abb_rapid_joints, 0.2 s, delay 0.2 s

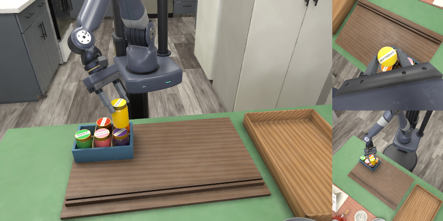R joints 43 30 98 45 52 76, 463 -205 206, 48 31 -82, 54 -84 0, 53. Torso joints 496. Base. Camera 1136 -314 662, -75 31 -58, 38 93 0
MoveAbsJ [42.8,30.1,98.0,44.8,51.8,76.1], vmax, fine, tool0;
g_MoveTo 53.2;
Set_torso [496.1];
Set_base [0.0,0.0,0.0];

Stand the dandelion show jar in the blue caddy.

MoveAbsJ [56.2,31.7,94.5,41.8,58.7,70.0], vmax, fine, tool0;
g_MoveTo 44.5;
